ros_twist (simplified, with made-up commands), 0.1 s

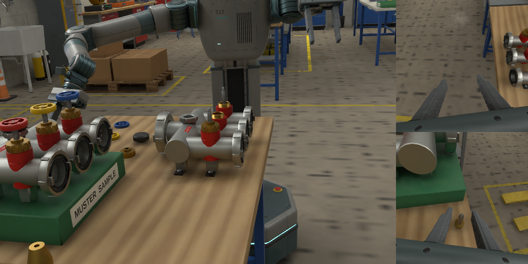R 754 -590 77, 61 -31 -73, -45 -89 0, 45. L 584 277 312, 61 1 -79, 3 -100 0, 70. Base. Camera 1989 -26 513, -94 -8 -33, -6 100 -6

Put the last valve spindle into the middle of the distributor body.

right_twist: {linear: {x: 0.001, y: 0.000, z: -0.041}, angular: {x: 0.00, y: 0.00, z: 0.00}}
right_gripper: {position: 0.045}
left_twist: {linear: {x: 0.000, y: 0.000, z: 0.000}, angular: {x: 0.00, y: 0.00, z: 0.00}}
left_gripper: {position: 0.070}
cmd_vel: {linear: {x: 0.000, y: 0.000}, angular: {z: 0.00}}
